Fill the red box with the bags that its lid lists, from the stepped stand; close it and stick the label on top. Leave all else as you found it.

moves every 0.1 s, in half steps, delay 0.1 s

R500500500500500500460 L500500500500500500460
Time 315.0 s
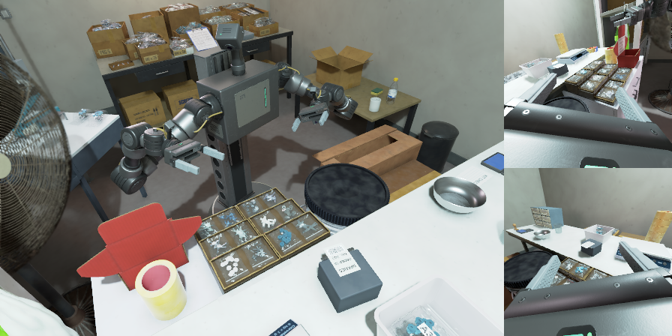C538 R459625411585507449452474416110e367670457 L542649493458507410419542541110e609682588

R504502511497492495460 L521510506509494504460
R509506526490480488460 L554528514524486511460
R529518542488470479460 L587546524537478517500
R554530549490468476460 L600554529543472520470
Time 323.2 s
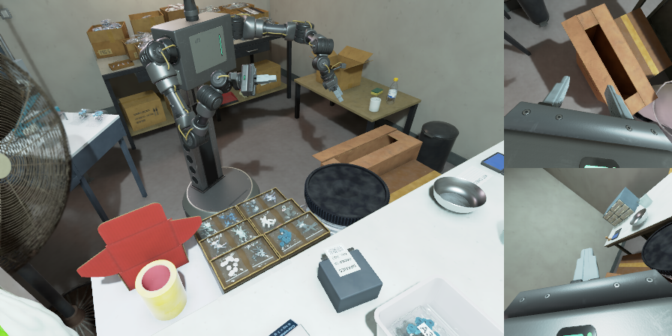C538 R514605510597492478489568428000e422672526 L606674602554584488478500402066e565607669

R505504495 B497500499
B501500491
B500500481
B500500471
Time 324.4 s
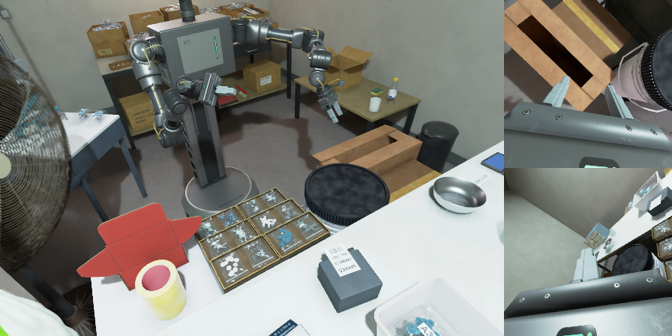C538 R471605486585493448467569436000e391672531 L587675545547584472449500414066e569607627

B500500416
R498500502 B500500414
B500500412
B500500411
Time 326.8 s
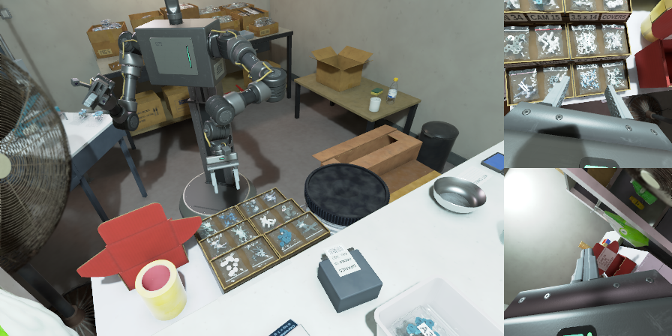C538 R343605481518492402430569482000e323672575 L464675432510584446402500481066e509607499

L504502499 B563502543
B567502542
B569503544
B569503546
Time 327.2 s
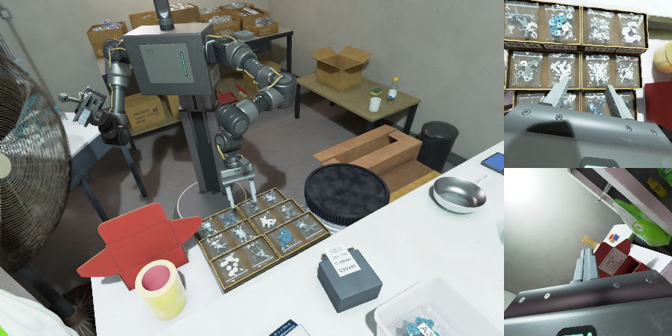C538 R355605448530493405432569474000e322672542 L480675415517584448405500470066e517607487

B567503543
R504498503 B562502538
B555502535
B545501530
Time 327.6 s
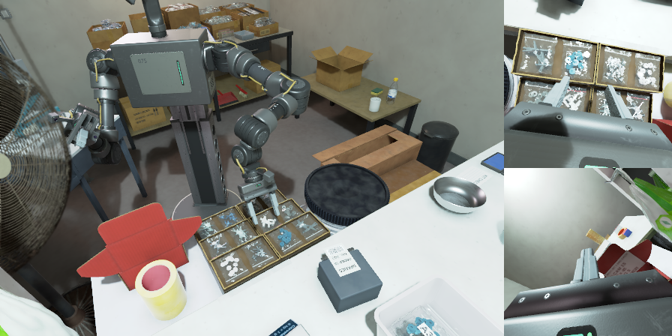C538 R370605415541493409436569466000e326672504 L498675398523584451409500458066e526607474

B535501523
R499496508 L497494506 B524501515
R497496507 L495496503 B512500508
R497498506
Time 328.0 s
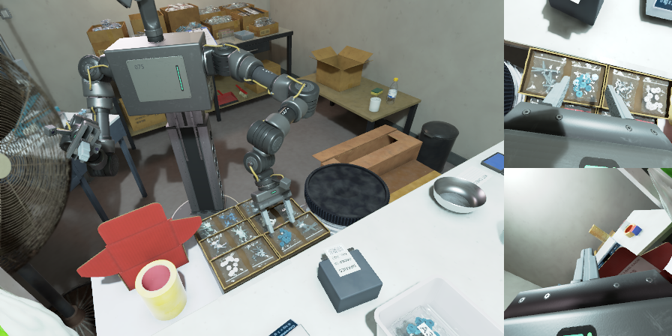C538 R379605400547493412438569462000e331672483 L508675391526584452412500453066e532607468

hold
hold
hold
hold
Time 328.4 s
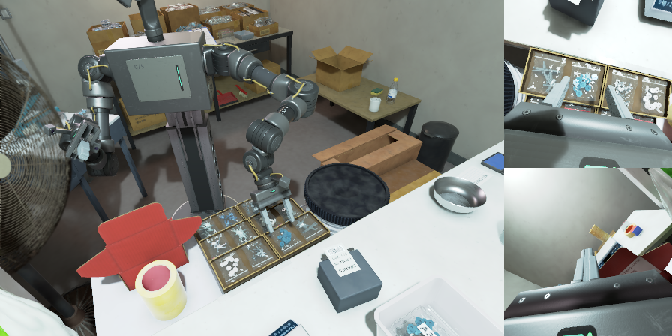C538 R378605401546492412438569462000e330672483 L508675391526584452412500453066e532607467

hold
hold
hold
hold
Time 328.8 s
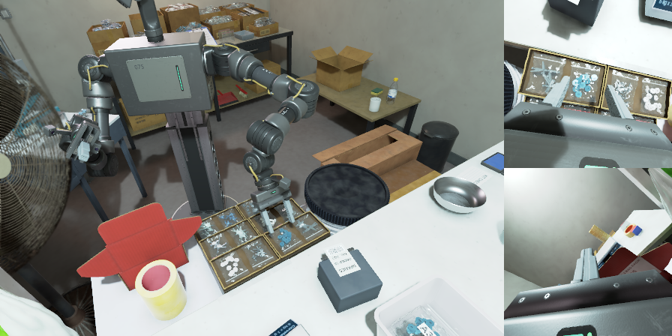C538 R378605401546493412438569462000e330672483 L508675391526584452412500453066e532607467

hold
L507516495
L514532492
L518548493
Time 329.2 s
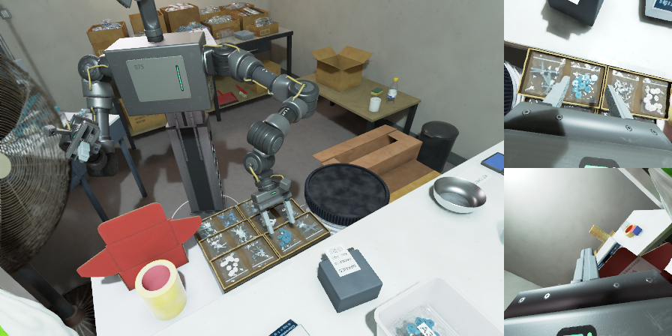C538 R378605401546493412438569462000e330672483 L508676391526584452412500453066e532607467

L516552493
L511548494
L505540497500500500460
L500526500500500500460
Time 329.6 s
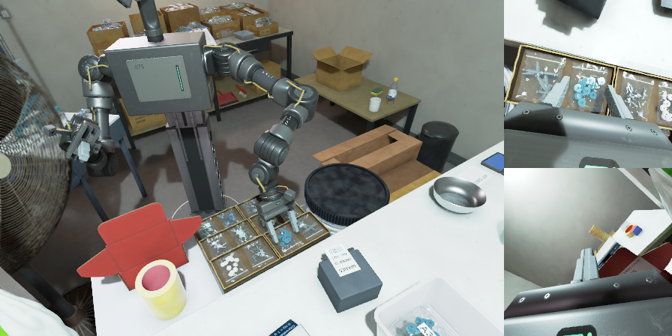C538 R378605401546493412438569462000e330672483 L511686389526584452412500453066e532611468

L500514502500500500460
L500506500500500500490
L502504500500500500490
L502504500500500500490
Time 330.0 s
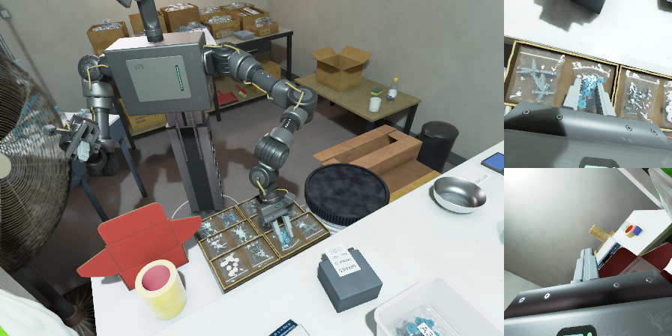C538 R378605401546493412438569462000e330672483 L511688389526584452412500453027e531613469

L502504500500500500490
L502504500500500500491
L502504500500500500491
L500504500500500500491
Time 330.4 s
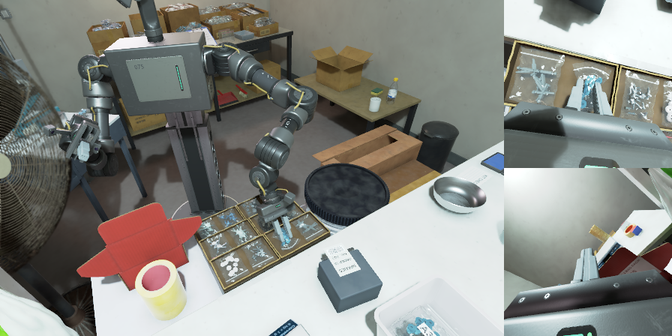C538 R378605401546493412438569462000e330672483 L511688389526584452412500453016e532613469

L500504500502500500495
hold
L502504500502500500495
L502504500500500500495
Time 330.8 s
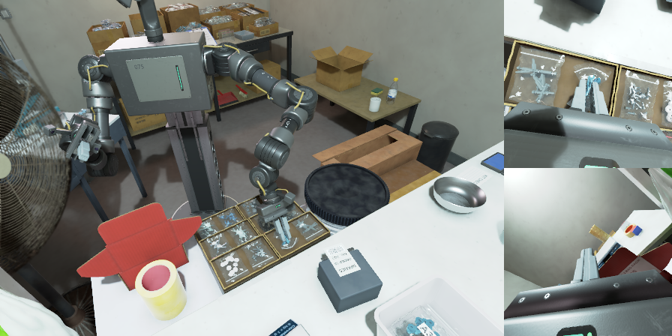C538 R378605401546493412438569462000e330672483 L511688389526584452412500453005e532613469

hold
hold
R508520479513504498500 L499476504
R516540458527508495500 L494448509502500498490
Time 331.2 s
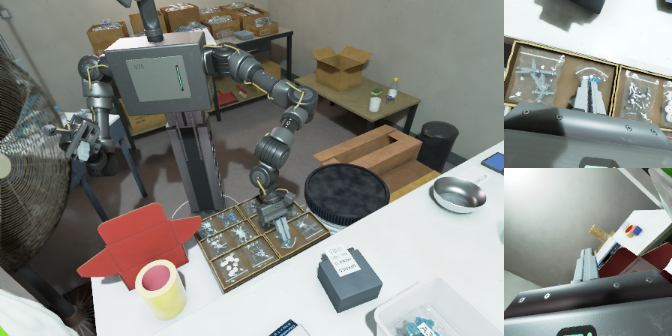C538 R378605401546493412438569462000e330672483 L511688389525584452412499453005e532613469

R517556444538512495500 L483422513
R511558443537514497500 L468418520500504500500e502446488
R500560443537516499500 L435438531501510504500e497440483
R495562442536516501500 L405462541503516507500e486436475
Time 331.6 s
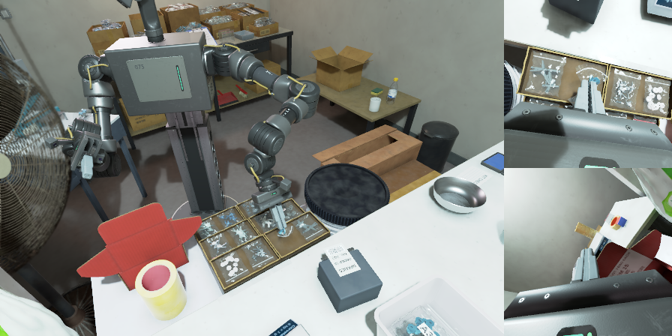C538 R381615391540512409438577483000e336669479 L507675392525584451411500454003e533607468

R487562441538516503500e523472466 L385486548503520507500e473444469
R480564441538514503500e519470463 L381496547502520509500e466452465
R472564442538514503500e523470462 L381502547504520509500e458458462
R466566445538514505500e529470465 L383502547504520509500e452472461
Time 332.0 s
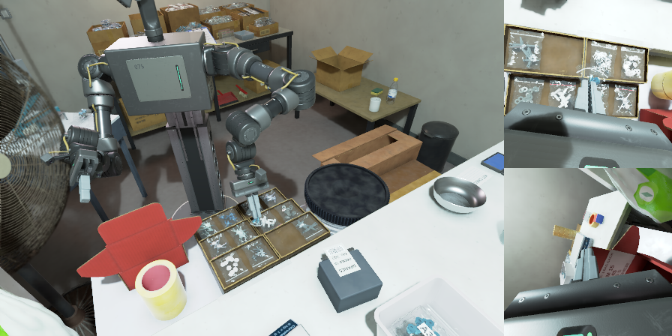C538 R378627380530534411437577508000e341665473 L486672400515585450406496465003e529597463

R459564446538514505500e527468466 L384500545503520507500e445474459
R455566449538514505500e520466467 L382500545502520509500e439476458
R452566452538512503500e517462464 L378500534502522509500e433484457
R447566456538510501500 L376502524504520509500e428496458
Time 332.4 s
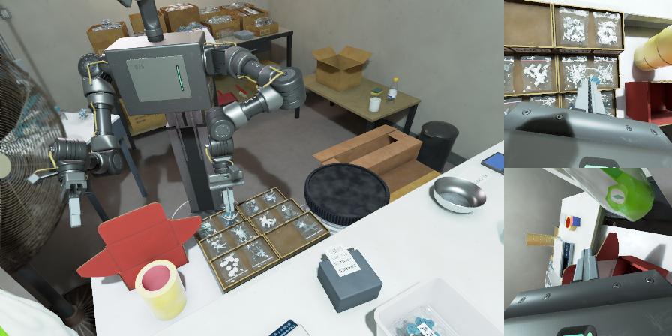C538 R371640369522556420436570532000e345659466 L464672409504587450403491477003e519591455

R448564460539506497500 L375504505502506509500e405502452
R455560467537502497500 L380506488501492508500e382486447
R471538480525500497500 L383506470498482510500e375486452
L388506457498478510500e378494465
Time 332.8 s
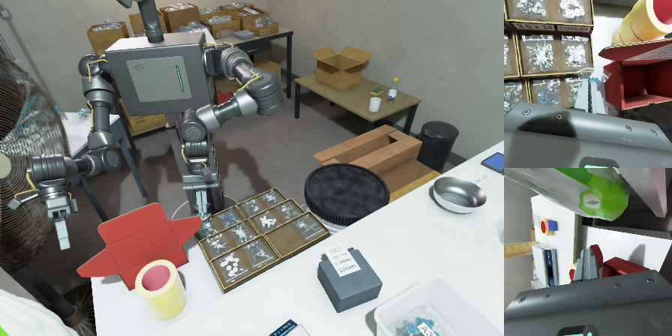C538 R362652362520573435438561550000e348651459 L442673409498587451403487480003e502590446

L389506449498476510500
L394506446499478508500
L395508444499478508500
L397508442498478510500
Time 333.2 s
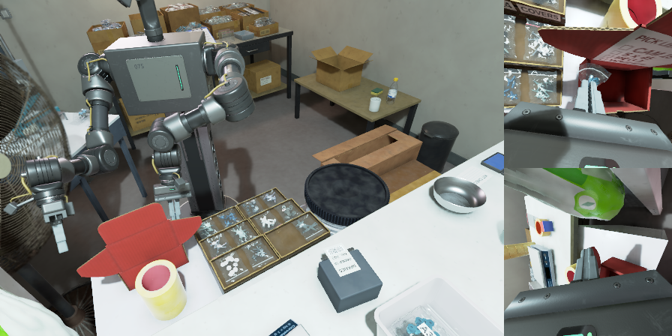C538 R361652362520575437439560551000e347649458 L421675399501587451408481466003e479590440

L404506448498480510500
L421504457497484507500
L452502475497490504500
L482500488
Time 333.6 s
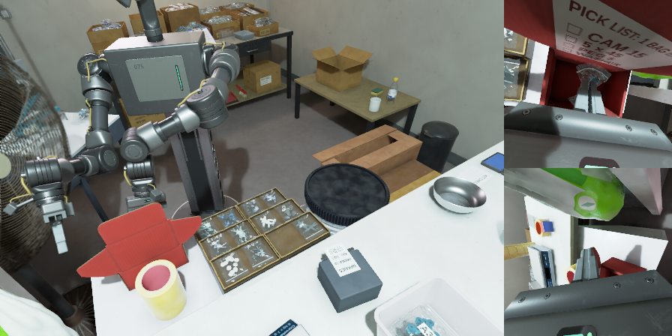C538 R361652361520575437439560551000e347649458 L404676390502587450414476455003e459594440

hold
R502500500
hold
hold
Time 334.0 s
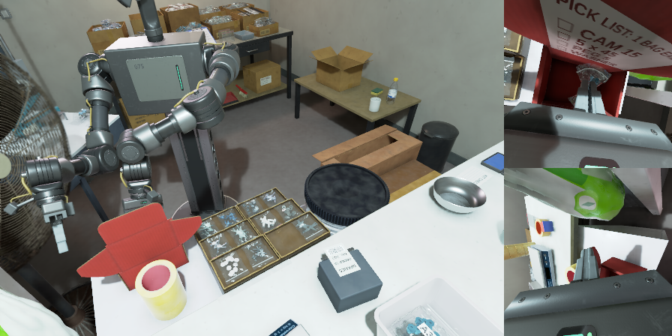C538 R362652361520575437438560551000e347649458 L403676389502586450415476454003e456595440

hold
hold
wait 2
L502524498505500497500
R498500502 L505550495510500492500
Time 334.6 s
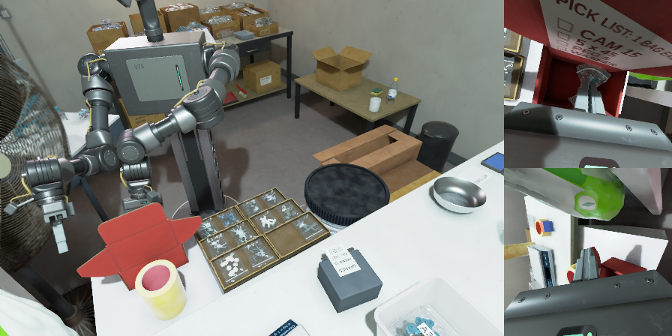C538 R361652361520575437439560551000e347649458 L403676389503586450415476454003e456595440

L510574492515502486500
L510578490515502486500
L507574493512502490500
L505566495
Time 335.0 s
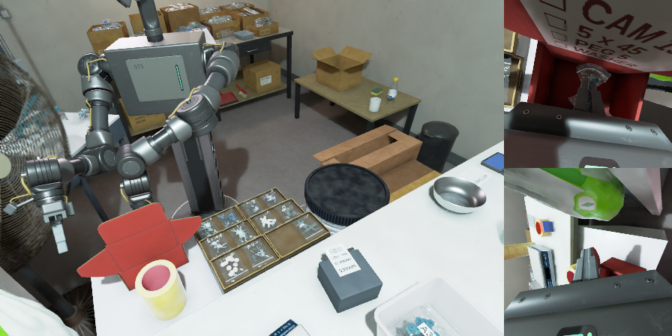C538 R361653362520575437439560551000e347649458 L405690387509590458413487453003e449602442

L505554497
L505546497500500498540
L502530498500500500540
L500516498500500500540
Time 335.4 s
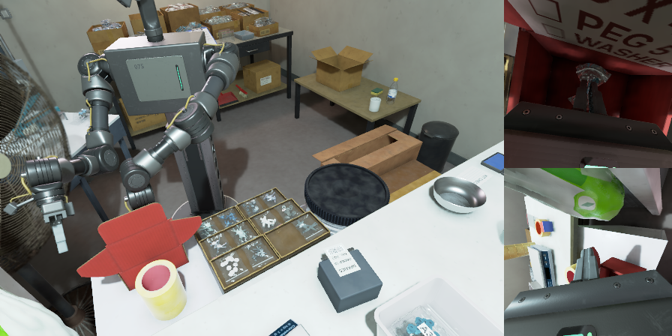C538 R361652362520575437439560551000e347649458 L405699387510591460412489453006e445609444

L500506500500500500532
hold
hold
hold
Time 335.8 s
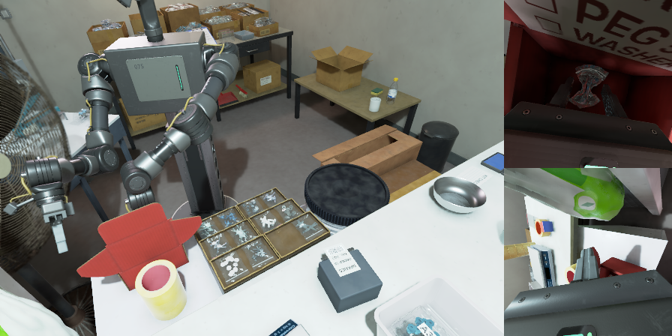C538 R361652362520575437439560551000e347649458 L405701386510591460412489453053e444611445

hold
hold
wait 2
L502498502
hold
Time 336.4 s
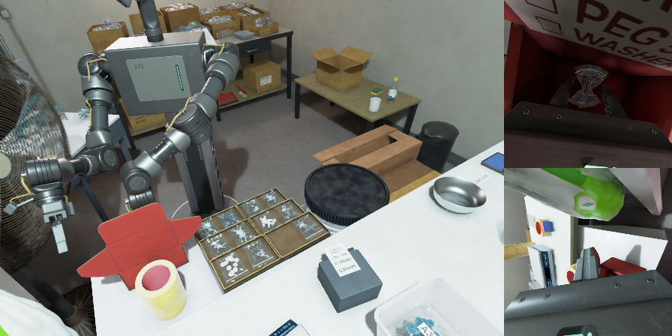C538 R361653362520575437439560551000e347649458 L405701386510591460412489453053e444611445

hold
hold
L497470504497500504500
L495438505495500507500
L493408505492500511500e549438479
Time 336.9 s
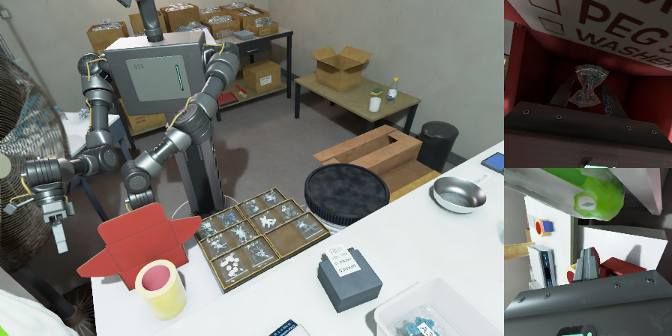C538 R361653362520575437439560551000e347649458 L406701387510591460412489453053e445610444

R502498500 L496404509492500513500e550430481
L509406516492502511500e568434482
L532416526492506509514e584444487
L564442540496514501500e603458491
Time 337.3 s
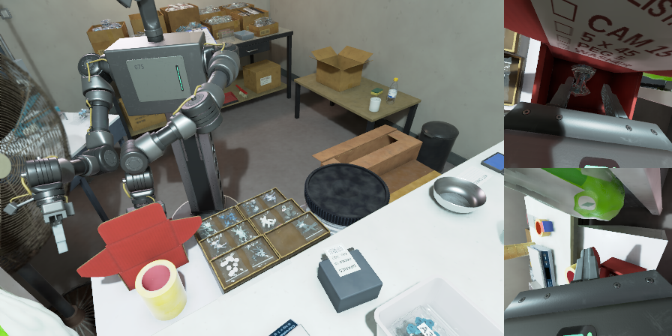C538 R361652362520575437439560551000e347649458 L405685388504589455413481454053e455598441

L590470551497520495500e615468495
L607490559499522492500
L611498561500522490500
L611500561500522490500
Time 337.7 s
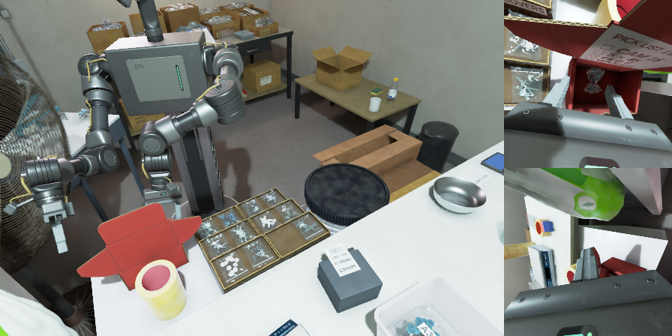C538 R361652361520575437439560551000e347649458 L419675397499587451409479465067e476591440

L609502559500524490500
L612504553500524490500
L614506544500520488500
L607514526502502488500e577496533
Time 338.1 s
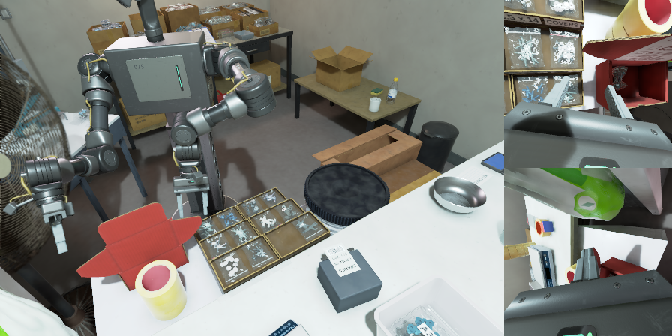C538 R361652361520575437439560551000e347649458 L437674407497587451404484477067e498590445

L595518503504482489500e539498518
L586524484505468487500e507500503
L583528471503462486500e497510495
L581530468503462486500e487504494
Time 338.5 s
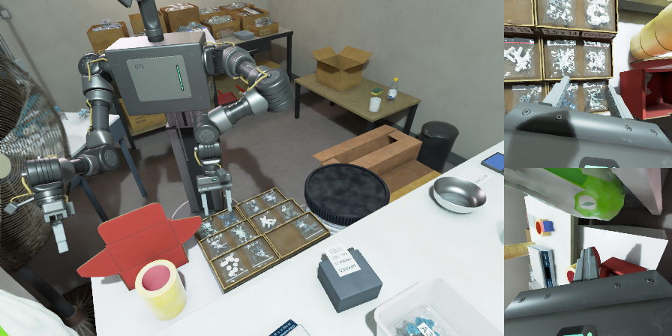C538 R361652362520575437438560551000e347649458 L458677411506588453404492473067e508590449

L573528471502466488500e479492492
L546514480501478492500e481486492
Le489492494
hold
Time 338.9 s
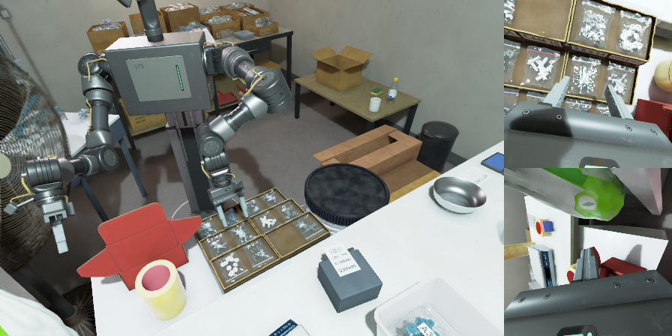C538 R361652361520575437438560551000e347649458 L472682405522588457412500453067e506589448

hold
hold
L506516491
L510532481
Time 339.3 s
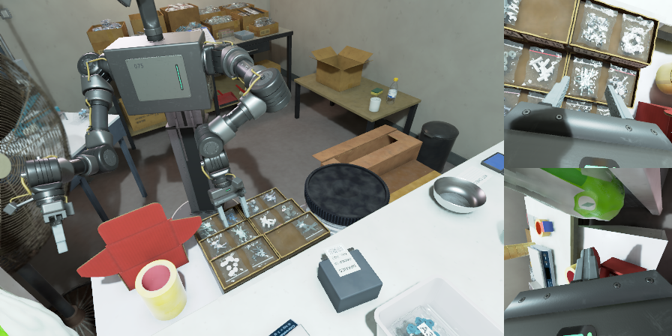C538 R361652362520575437439560551000e347648458 L472682405523587457412500452067e505589448

L515548476
L514550478
L509548485
L503542494500500500460
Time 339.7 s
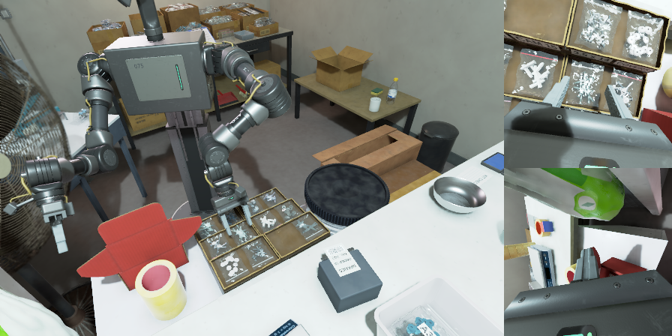C538 R361652361520575437439560551000e347648458 L474690401524587458412500452067e506594448

L500528500500500502460
L500514500500500500460
L500504500500500500490
L500504500500500500490
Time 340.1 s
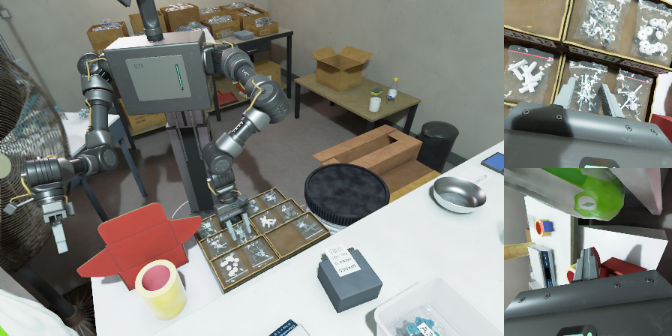C538 R361652362520575437439560551000e347648458 L475695400523588458412500452039e505598448

L500502500500500500490
L500500500500500500490
L500500500500500500490
L500500500500500500490
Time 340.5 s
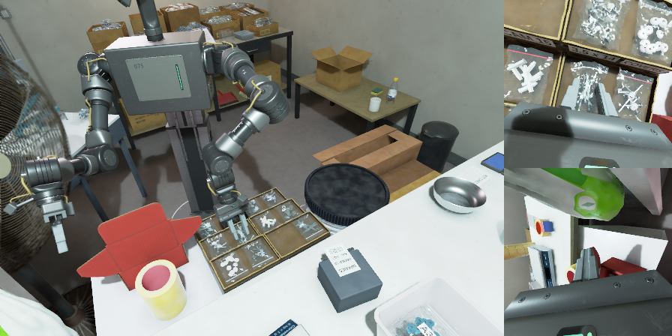C538 R361652362520575437439560551000e347648458 L475696401523588458412500452024e505599448

L500500500500500500490
L500500500500500500490
L500500500500500500493
L500500500500500500491
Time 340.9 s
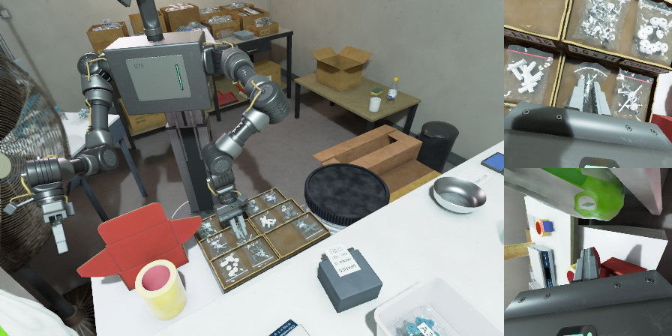C538 R361652362520575437439560551000e347648458 L475696400523588458412500452018e505599448

L500500500500500500495
hold
hold
L499472504
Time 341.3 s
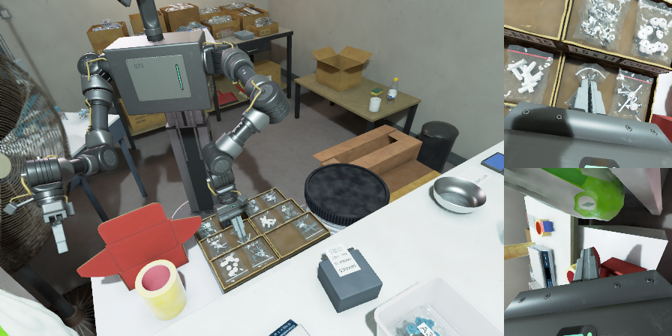C538 R361652362520575437439560551000e347648458 L475696400523588458412500452004e505599448

L497440507e506456499
L487412514e503436496
L476408520500502502490e497436495
L456420528499514504500e502444502
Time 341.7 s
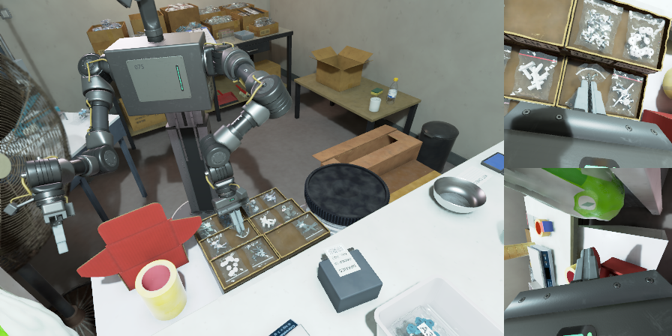C538 R361653361520575437439560551000e347649458 L474689401523588457412500452004e506592448

L441444534499528508500
L424464539498538512500
L413476539497540514500
L405484529497534514500
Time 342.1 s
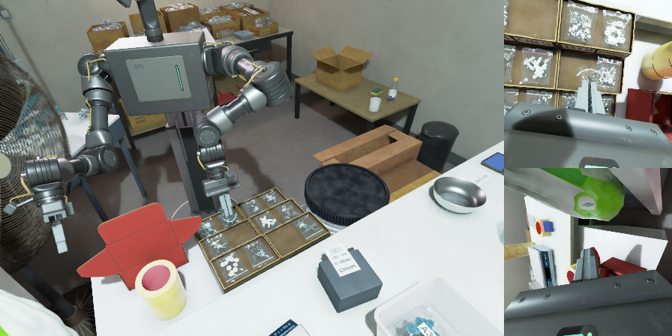C538 R361652362520575437439560551000e347649458 L464675408513588454406496466003e507584449

L400490514498526512500
L392496488498508510500e430502473
L386502467498492510500e395504462
L385504450498480510500
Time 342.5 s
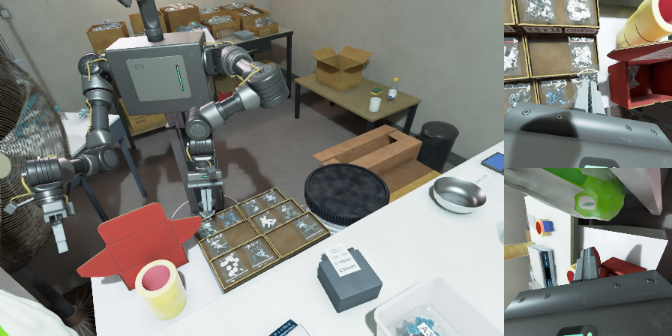C538 R361652362520575437439560551000e347649458 L446673411498587452402488482003e502585446

L386506444499478508500
L389506441499478508500
L389506441499480508500
L389508441499480508500
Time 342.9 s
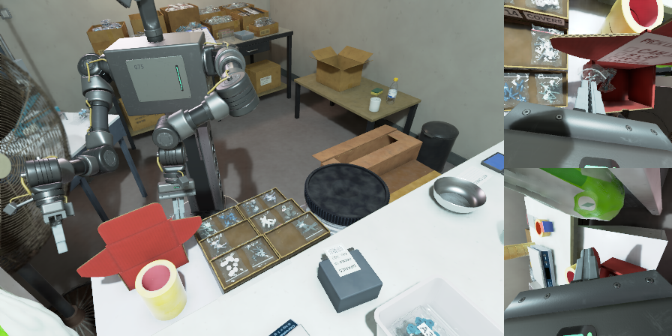C538 R361652361520575437439560551000e347649458 L424674400500587451406483470003e479587441

L391508441497480507500
L400506447497480507500
L417504454497484507500
L450502472
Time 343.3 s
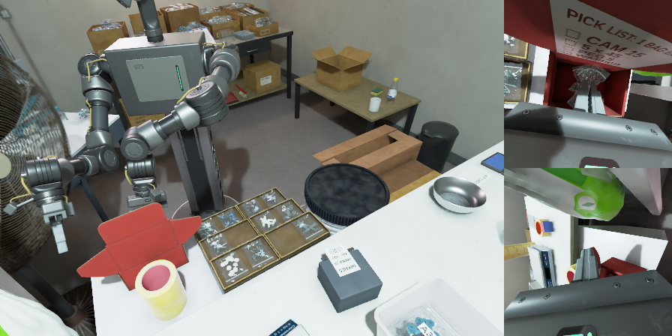C538 R361652361520575437439560551000e347649458 L404676389502587450412478458003e456592440

L480500486500496502500
hold
hold
hold
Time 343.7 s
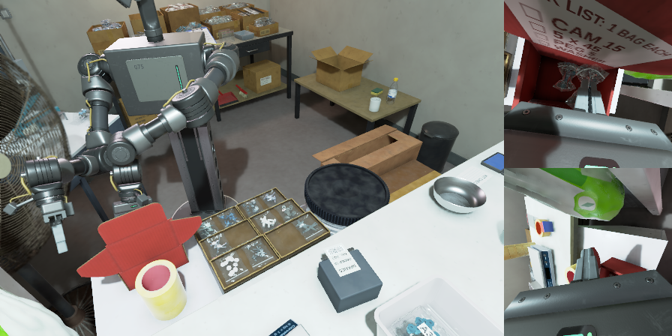C538 R361652361520575437439560551000e347649458 L397676385502587450415476454003e448594442

hold
hold
L502522498
L505544495504502503500
